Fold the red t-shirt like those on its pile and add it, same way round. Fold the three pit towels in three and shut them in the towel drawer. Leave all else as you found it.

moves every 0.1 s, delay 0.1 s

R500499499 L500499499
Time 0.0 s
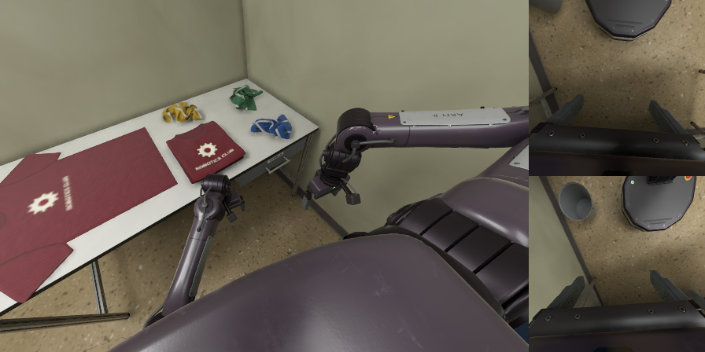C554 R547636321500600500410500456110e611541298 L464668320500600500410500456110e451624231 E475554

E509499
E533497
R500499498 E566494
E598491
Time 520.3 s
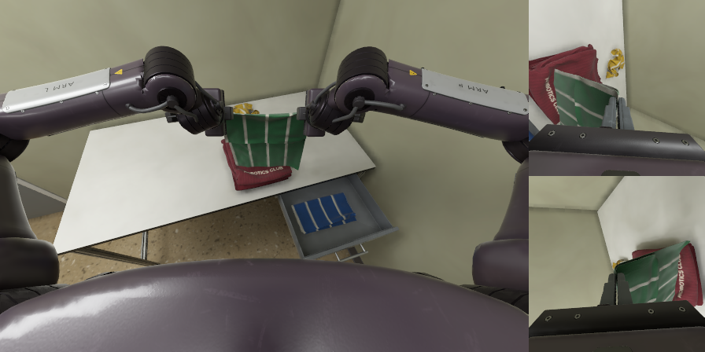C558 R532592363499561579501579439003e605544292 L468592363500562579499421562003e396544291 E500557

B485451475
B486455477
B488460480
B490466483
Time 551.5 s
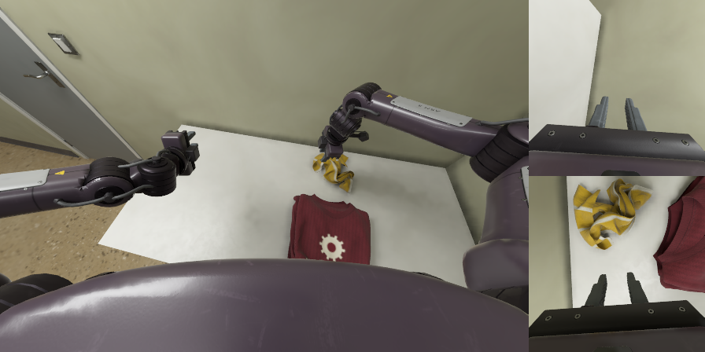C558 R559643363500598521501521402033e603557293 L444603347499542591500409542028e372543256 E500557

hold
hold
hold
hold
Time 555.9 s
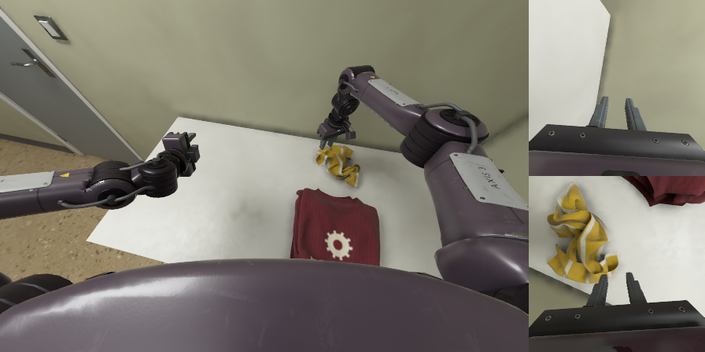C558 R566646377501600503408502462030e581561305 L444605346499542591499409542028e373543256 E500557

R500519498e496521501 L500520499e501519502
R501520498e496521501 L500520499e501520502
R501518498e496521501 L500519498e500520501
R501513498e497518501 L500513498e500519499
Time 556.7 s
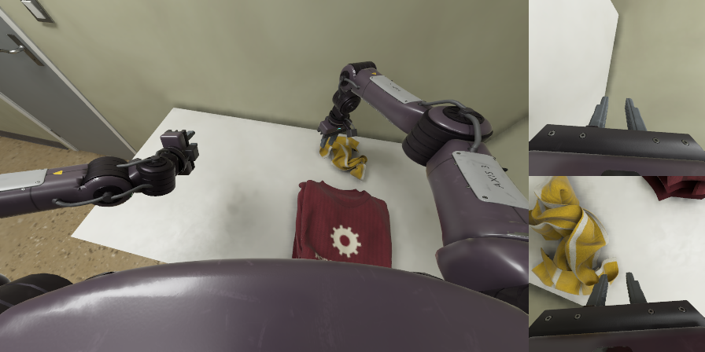C558 R566644378501600503408502462030e581560305 L444603347499542591499409542028e373543254 E500557

hold
R501506498500500501500
R501512498500499501497
R501513498499498500500
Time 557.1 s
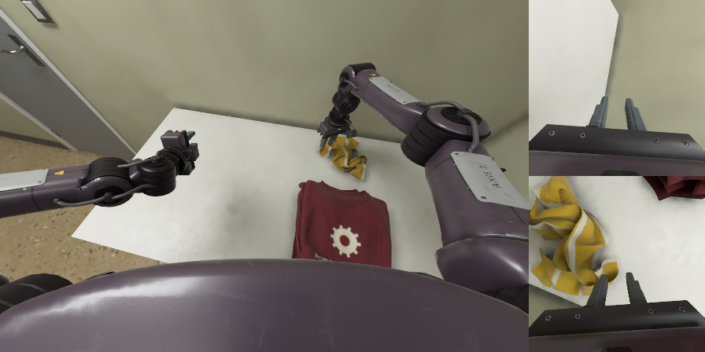C558 R566645378500600503408502462030e581561305 L444603347499542591499409542028e373543255 E500557

R501513498499498500500
R500513498499499500500
R501514498499499501500
R501513498499499501500
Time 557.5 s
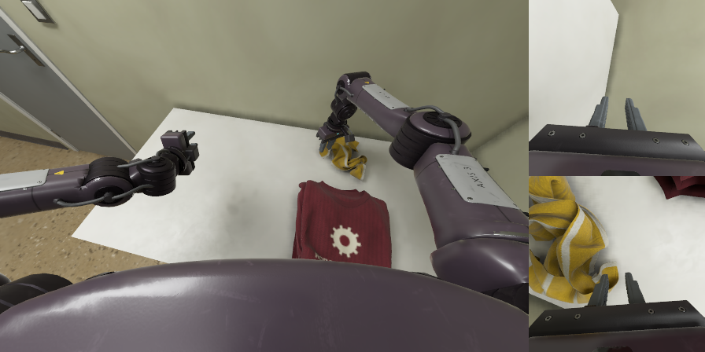C558 R566652378500600501409500460027e573564306 L444603347499542591499409542028e373543255 E500557

R502513498
R503513498e476507502
R504511498e484506499
R507508501501500500500e489505500
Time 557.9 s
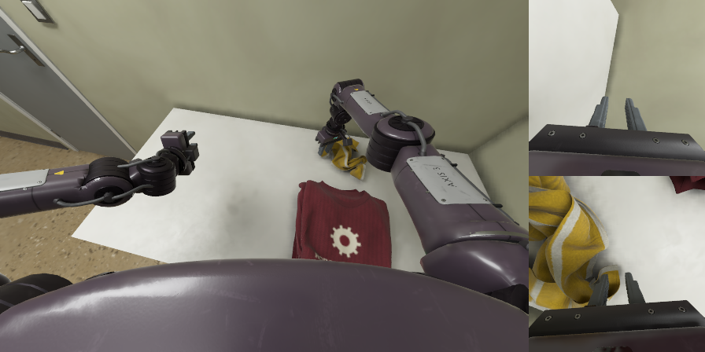C558 R568659378499600500409499459027e564568307 L444603347499542591499409542028e373543255 E500557

R509506501e494505499
R507503497500500500500e499503499
hold
hold
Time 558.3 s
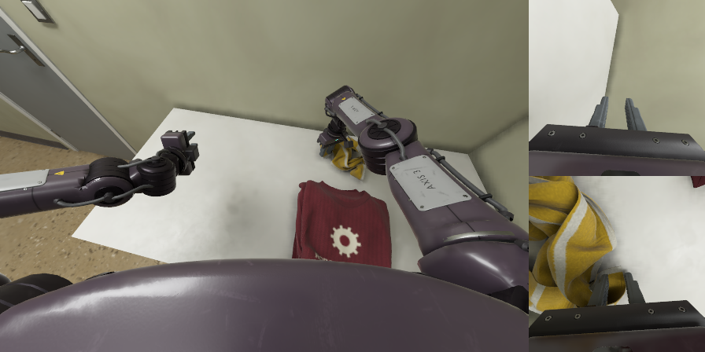C558 R570661380499600500409499459027e563569307 L444603347499542591499409542028e373543255 E500557

hold
hold
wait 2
R501500496
R501501496
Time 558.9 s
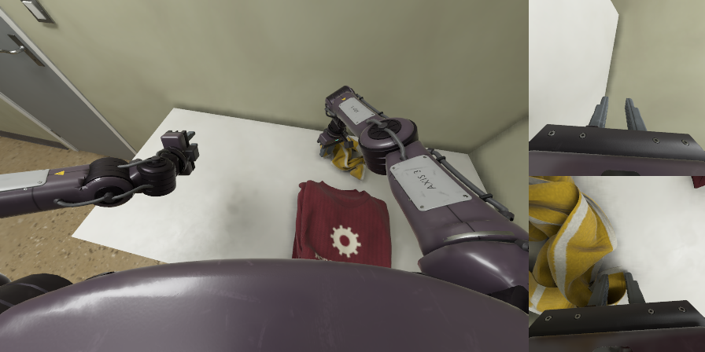C558 R570662380499600500409499459027e563569307 L444603347499542591499409542028e373543255 E500557

hold
R500500497
hold
R500500496500500500490
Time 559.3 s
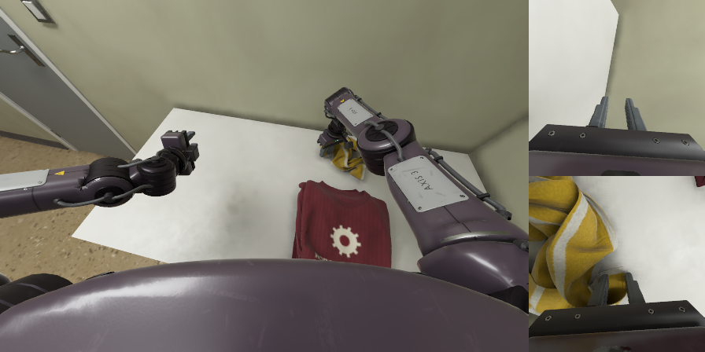C558 R570662380499600500409500459027e562569307 L444603347499542591499409542028e373543255 E500557

R500500496500500500490
R500500496500500500490
R500500496
R500501496
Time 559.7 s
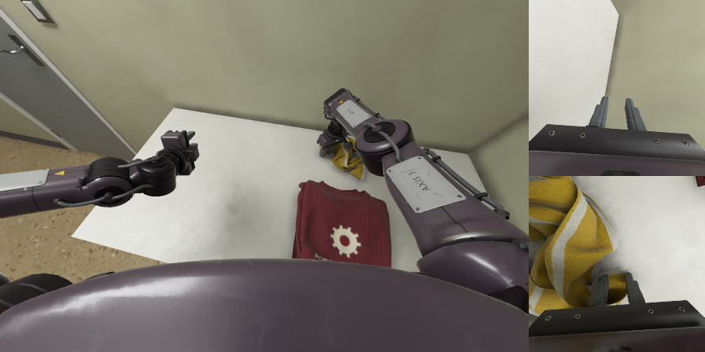C558 R570663380499600500409500459017e562570307 L444603347499542591499409542028e373543255 E500557

R500501496500500500503
R500501496500500500495
hold
R500502496
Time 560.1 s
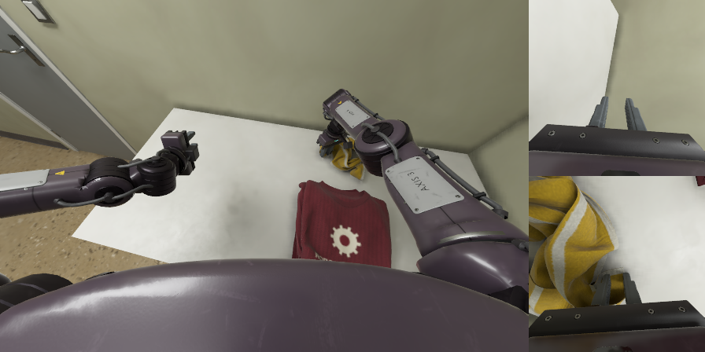C558 R570663380500600500409500459018e562570307 L444603347499542591499409542028e373543255 E500557

hold
hold
hold
R500501496500499501497
R500501496500499501509
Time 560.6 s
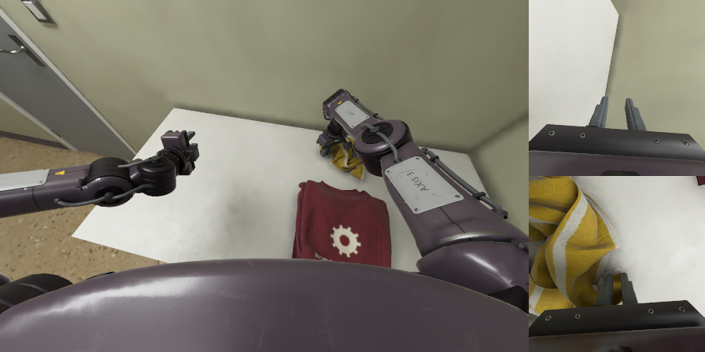C558 R570663380500600500409500458010e562570307 L444603347499542591499409542028e373542255 E500557

hold
hold
hold
hold
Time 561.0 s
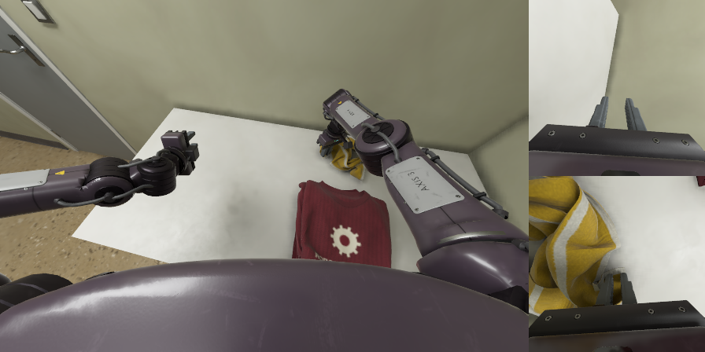C558 R570663380500600500409500458012e562570307 L444603347499542591499409542028e373543255 E500557

hold
R500501496500500500494
R500501496500500500494
R500501496500500501494
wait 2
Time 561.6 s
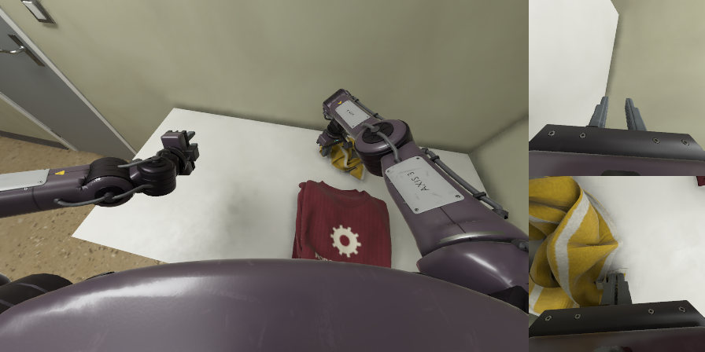C558 R570663380500600500409500458002e562570307 L444603347499542591499409542028e373543255 E500557

hold
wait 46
R501498495e504498500
R501493495500500500500e509492501
R501489496e511488502
